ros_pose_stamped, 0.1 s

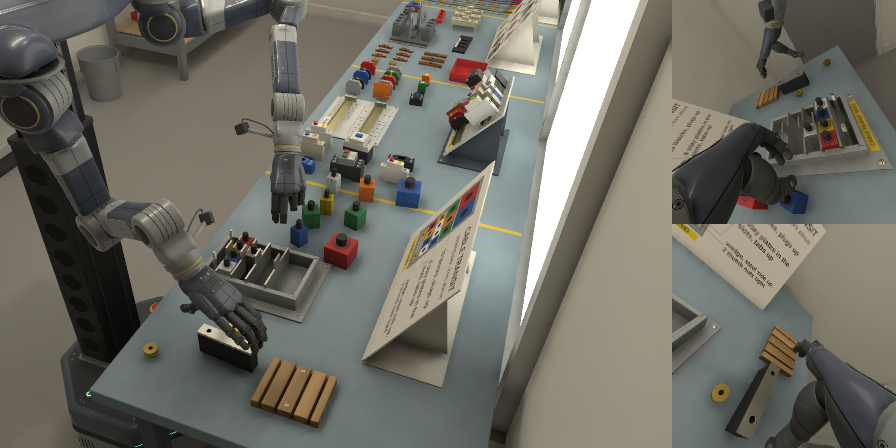R 480 -314 98, -1 -9 -100, 100 -10 0, 96, tips 15 -36 106, 21 130 107, 4 130 108, -12 131 105, -31 124 85. L 449 31 110, 0 -3 -100, -38 92 -3, 21, tips 15 -29 124, 24 -65 126, 7 -65 126, -10 -40 65, -21 -39 59. Base. Camera 877 -953 960, -22 74 -63, 95 32 5
right_pose: {position: {x: 0.4800, y: -0.3137, z: 0.0980}, orientation: {x: 0.739, y: 0.672, z: -0.034, w: 0.028}}
right_gripper: {position: 0.0960}
right_thumb: {thumb_x: 0.0149, thumb_y: -0.0361, thumb_z: 0.1058}
right_index: {index_x: 0.0209, index_y: 0.1296, index_z: 0.1070}
right_middle: {middle_x: 0.0040, middle_y: 0.1304, middle_z: 0.1084}
right_ring: {ring_x: -0.0124, ring_y: 0.1310, ring_z: 0.1049}
right_little: {little_x: -0.0307, little_y: 0.1239, little_z: 0.0848}
left_pose: {position: {x: 0.4491, y: 0.0314, z: 0.1102}, orientation: {x: 0.195, y: -0.981, z: 0.015, w: 0.004}}
left_gripper: {position: 0.0209}
left_thumb: {thumb_x: 0.0148, thumb_y: -0.0290, thumb_z: 0.1241}
left_index: {index_x: 0.0241, index_y: -0.0648, index_z: 0.1256}
left_middle: {middle_x: 0.0068, middle_y: -0.0650, middle_z: 0.1257}
left_ring: {ring_x: -0.0099, ring_y: -0.0397, ring_z: 0.0646}
left_little: {little_x: -0.0212, little_y: -0.0389, little_z: 0.0586}
base: {forward: 0.0000, left: 0.0000, turn_left: 0.000}

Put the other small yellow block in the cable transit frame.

right_pose: {position: {x: 0.4799, y: -0.3136, z: 0.0976}, orientation: {x: 0.739, y: 0.672, z: -0.034, w: 0.028}}
right_thumb: {thumb_x: 0.0150, thumb_y: -0.0356, thumb_z: 0.1065}
right_index: {index_x: 0.0208, index_y: 0.1295, index_z: 0.1071}
right_middle: {middle_x: 0.0040, middle_y: 0.1302, middle_z: 0.1081}
right_ring: {ring_x: -0.0123, ring_y: 0.1312, ring_z: 0.1048}
right_little: {little_x: -0.0308, little_y: 0.1245, little_z: 0.0841}
left_pose: {position: {x: 0.4596, y: 0.0643, z: 0.1107}, orientation: {x: 0.271, y: -0.963, z: 0.011, w: 0.006}}
left_gripper: {position: 0.0214}
left_thumb: {thumb_x: 0.0147, thumb_y: -0.0291, thumb_z: 0.1241}
left_index: {index_x: 0.0241, index_y: -0.0654, index_z: 0.1257}
left_middle: {middle_x: 0.0068, middle_y: -0.0651, middle_z: 0.1257}
left_ring: {ring_x: -0.0099, ring_y: -0.0407, ring_z: 0.0656}
left_little: {little_x: -0.0209, little_y: -0.0390, little_z: 0.0589}
base: {forward: 0.0000, left: -0.0001, turn_left: 0.000}
